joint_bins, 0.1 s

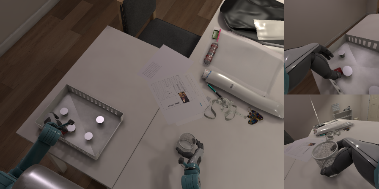R joints 37 36 -37 88 17 -31 97, 654 -208 51, 46 68 -57, 83 -56 0, 74, tips 15 2 124, 21 90 125, 4 92 125. L joints 13 21 -3 137 -13 -112 78, 437 344 101, 31 -11 -94, -31 -95 0, 60, tips 15 -9 125, 21 -84 126, 4 -84 125. Torso joints 238. Camera 108 -198 1303, 47 21 -86, 48 -88 5

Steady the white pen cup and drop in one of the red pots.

128 128 128 128 128 128 128 155 128 128 128 128 128 128 128 128 128 128 128 128 128 128 128 128 159 128 128 128 128 128 128 128 128 128 128
